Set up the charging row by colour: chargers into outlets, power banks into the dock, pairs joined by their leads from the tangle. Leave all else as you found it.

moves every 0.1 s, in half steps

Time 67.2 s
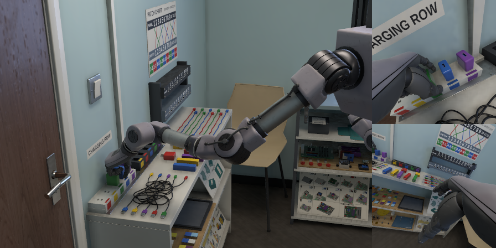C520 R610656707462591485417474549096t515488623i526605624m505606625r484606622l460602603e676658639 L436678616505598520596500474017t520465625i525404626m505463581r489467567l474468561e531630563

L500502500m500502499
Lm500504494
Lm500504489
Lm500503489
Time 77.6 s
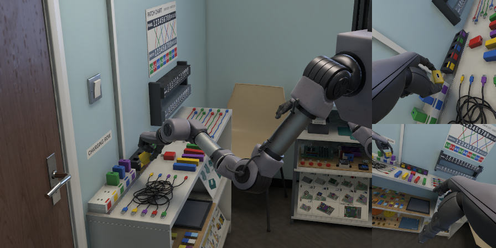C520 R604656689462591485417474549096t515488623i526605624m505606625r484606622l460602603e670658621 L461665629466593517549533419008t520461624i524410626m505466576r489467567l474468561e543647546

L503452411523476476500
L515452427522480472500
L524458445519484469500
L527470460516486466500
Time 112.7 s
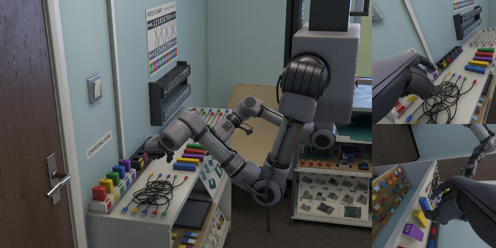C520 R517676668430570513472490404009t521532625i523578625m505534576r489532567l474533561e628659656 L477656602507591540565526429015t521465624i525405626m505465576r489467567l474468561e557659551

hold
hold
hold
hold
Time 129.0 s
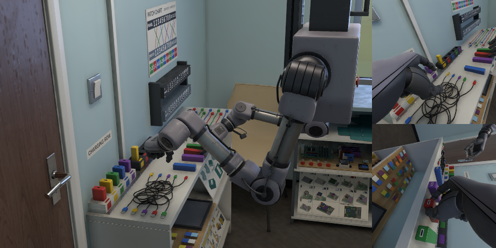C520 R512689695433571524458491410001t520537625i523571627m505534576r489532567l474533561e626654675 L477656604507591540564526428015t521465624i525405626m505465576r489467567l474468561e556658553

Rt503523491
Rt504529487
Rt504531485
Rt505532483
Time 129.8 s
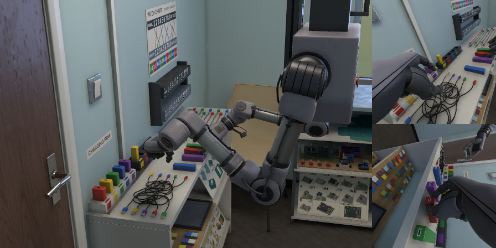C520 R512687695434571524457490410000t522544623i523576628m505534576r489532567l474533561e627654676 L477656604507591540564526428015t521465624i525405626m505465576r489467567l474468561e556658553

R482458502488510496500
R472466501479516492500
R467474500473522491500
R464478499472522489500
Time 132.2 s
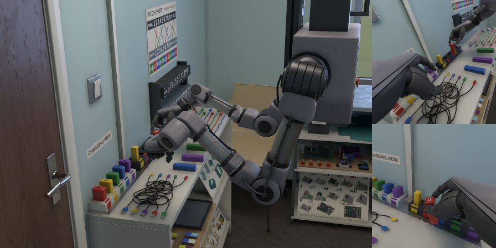C520 R468663684470583453405476517000t522544623i523576628m505534576r489532567l474533561e575648665 L477656604507591540564526428015t521465624i525405626m505465576r489467567l474468561e556658553

R457484492469522489500
R454486491469522489500
R455490493475520490500
R454496494476516492500
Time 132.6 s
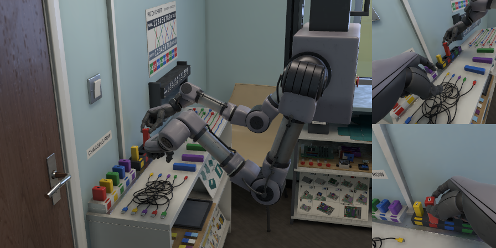C520 R457660681468573439408491538000t522544623i523576628m505534576r489532567l474533561e567644664 L477656604507591540564526428015t521465624i525405626m505465576r489467567l474468561e556658553

R458510501484510493500
R464520506493506497500
R479516504
R493506500500502500500
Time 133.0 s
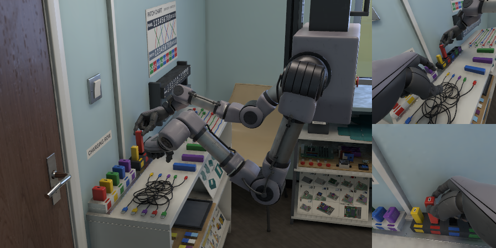C520 R451663681468570436409495541000t522544623i523576628m505534576r489532567l474533561e561639664 L476656604507591540564526428015t521465624i525405626m505465576r489467567l474468561e556658553

hold
hold
R501506502504500507500
R503512501506502510500
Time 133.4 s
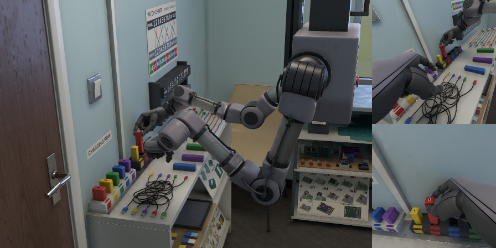C520 R451664681465570438409492542000t522544623i523576628m505534576r489532567l474533561e561640664 L476656604507591540564526428015t521465624i525405626m505465576r489467567l474468561e556658553

R503514501504502507500
R502512499
R498514501
R498516501
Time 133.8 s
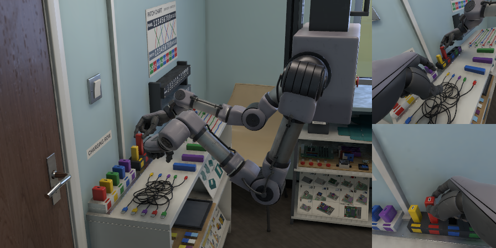C520 R451667681463570439410490542000t522544623i523576628m505534576r489532567l474533561e563641663 L476656604507591540564526428015t521465624i525405626m505465576r489467567l474468561e556658553

R500512500
hold
hold
hold
R500508500
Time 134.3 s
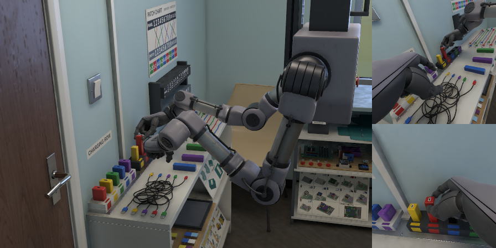C520 R451668681464570439410490542000t522544623i523576628m505534576r489532567l474533561e563641663 L477656604507591540564526428015t521465624i525405626m505465576r489467567l474468561e556658553

R500518500
R500524500
R500522500
R500520500
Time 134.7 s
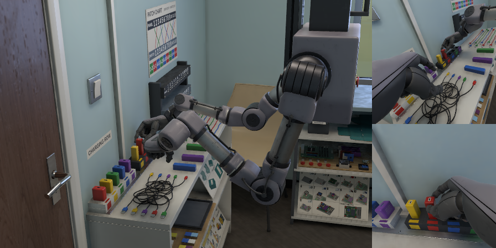C520 R451672681464570439410490542000t522544623i523576628m505534576r489532567l474533561e563641663 L477656604507591540564526428015t521465624i525405626m505465576r489467567l474468561e556658553

R500514500
R500510500
R500506500
hold
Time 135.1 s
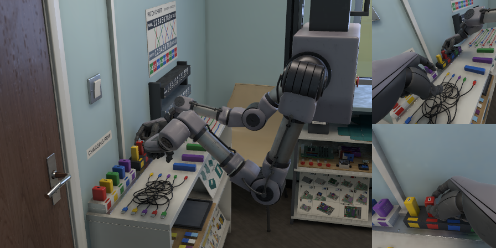C520 R451675681463570439410490542000t522544623i523577628m505534576r489532567l474533561e563641663 L477656604507591540564526428015t521465624i525405626m505465576r489467567l474468561e556658553

hold
Rt497483502i501509498
Rt496472502i501511498
Rt495466501i501511497
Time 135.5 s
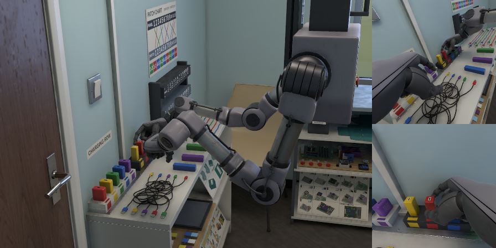C520 R451675681463570439410490542011t521532624i524582627m505534576r489532567l474533561e563641663 L477656604507591540564526428015t521465624i525405626m505465576r489467567l474468561e556658553

Rt498485501i500503498
R500500500t501507500i500495499
Rt502516500i499493500
Rt502513500
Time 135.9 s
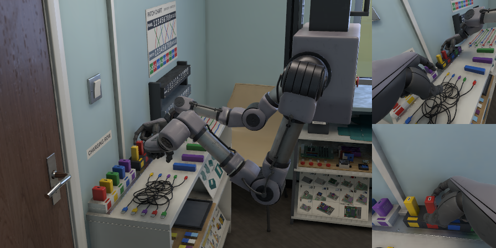C520 R451675681463570439410490542016t520527625i524581625m505534576r489532567l474533561e563641663 L477656604507591540564526428015t521465624i525405626m505465576r489467567l474468561e556658553

Rt501507500i500497500
hold
hold
hold
hold
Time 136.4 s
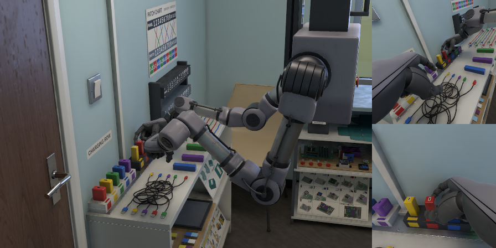C520 R451675681463570439410490542010t521531625i523579625m505534576r489532567l474533561e563641663 L477656604507591540564526428015t521465624i525405626m505465576r489467567l474468561e556658553

R514482515503498501500
R526468526508494502500
R537478517517486504500
R542498495522480505500i500497500
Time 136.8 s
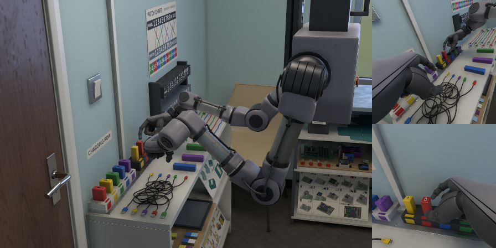C520 R457671685466575443408485535010t521531625i523579625m505534576r489532567l474533561e567643665 L477656604508591540564526428015t521465624i525405626m505465576r489467567l474468561e556658552

R542510481526476507500i500499500
R540514477527476509500
R539520476527476509500
R540520473527476509500
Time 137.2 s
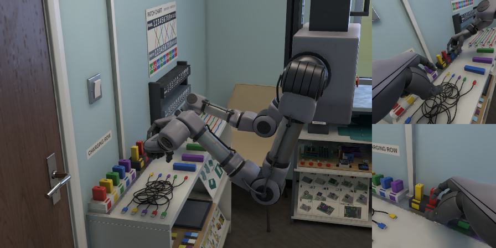C520 R466674680470583453405473515010t521531625i523579625m505534576r489532567l474533561e574648663 L477656604508591540564526428015t521465624i525405626m505465576r489467567l474468561e556658552

R538516474529474508500
R539514476530474510500
R539514476528476511500
R541516474528476511500
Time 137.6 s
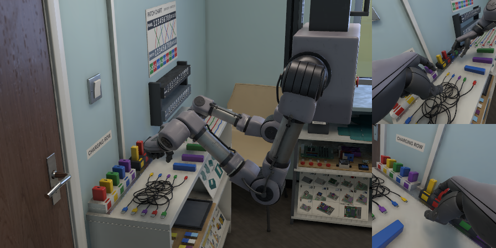C520 R474678676470589466406466491010t521531625i523579625m505534576r489532567l474533561e581653659 L477656604508591540564526428015t521465624i525405626m505465576r489467567l474468561e556658552

R539514476528476511500
R537512477526476512500
R538510478526476512500
R540510477526474512500
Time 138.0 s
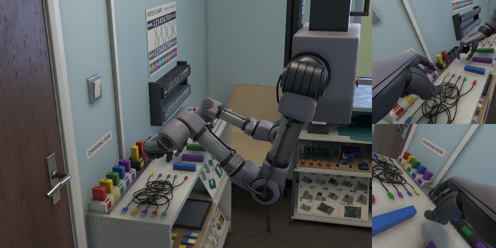C520 R482680671467592480413462468010t521531625i523579625m505534576r489532567l474533561e588656655 L477656604508591540564526428015t521465624i525405626m505465576r489467567l474468561e556658552

R540508477526476512500
R538506478526476512500
R537506479527476513500
R539506480527476513500
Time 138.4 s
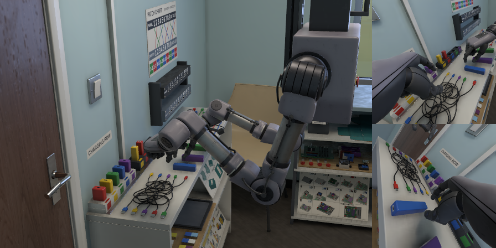C520 R490681667460591492425463446010t521531625i523579625m505534576r489532567l474533561e595659650 L476656604508591540564526428015t521465624i525405626m505465576r489467567l474468561e556658552

R539504480527478513500
R538502481527478513500
R538500481527476513500
R538498481526476515500
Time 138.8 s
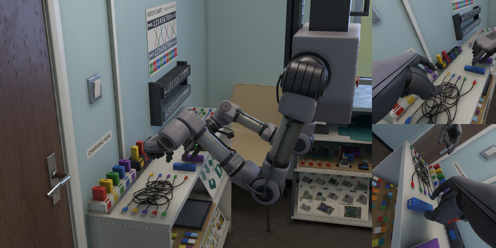C520 R498681664451587503439469427010t521531625i523579625m505534576r489532567l474533561e603660645 L477656604508591540564526428015t521465624i525405626m505465576r489467567l474468561e556658552

R536498482526478515500
R536498482526478515500
R536496482526478515500
R535496485527476516500
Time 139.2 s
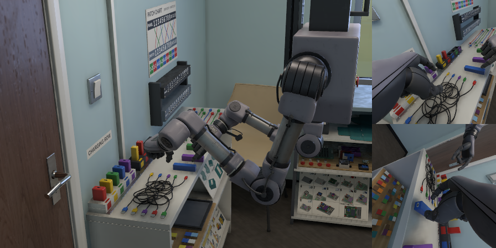C520 R506680660441580511455478413010t521531625i523579625m505534576r489532567l474533561e611661640 L477656604508591540564526428015t521465624i525405626m505465576r489467567l474468561e556658552

R534496486526478515500
R529498486526480515500
R511506491521484511500
R495516496513488506500
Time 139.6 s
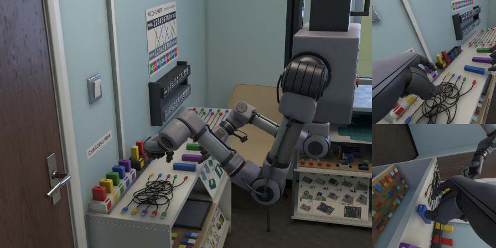C520 R510680658432572515468489406010t521531625i523579625m505534576r489532567l474533561e616661636 L477656604508591540564526428015t521465624i525405626m505465576r489467567l474468561e556658552

R491512501505494504500
R496506500
R500502500500500500500
hold
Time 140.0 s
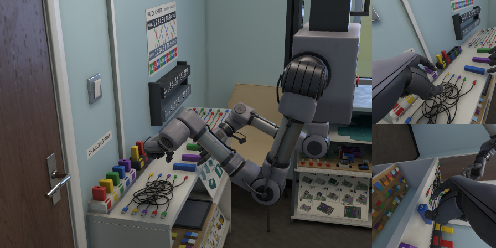C520 R509682658431571514471491405010t521531625i523579625m505534576r489532567l474533561e615661637 L477656604507591540564526428015t521465624i525405626m505465576r489467567l474468561e556658553

R498502501
R488512503
R477522505
R473526505
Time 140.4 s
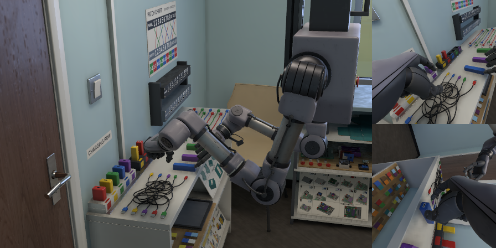C520 R505685659431571514471491405010t521531625i523579625m505534576r489532567l474533561e614661637 L477656604507591540564526428015t521465624i525405626m505465576r489467567l474468561e556658553

R473526505
R480522506
R485516502
hold
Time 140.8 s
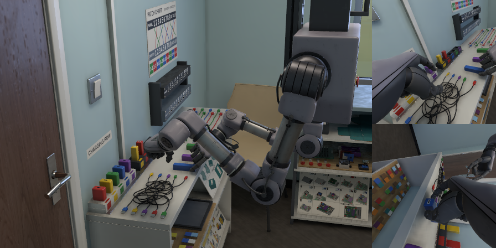C520 R501689660431571514471491405010t521531625i523579625m505534576r489532567l474533561e610661639 L477656604507591540564526428015t521465624i525405626m505465576r489467567l474468561e556658553

hold
hold
hold
Rt500509499i499492500
Rt501513498i499485500
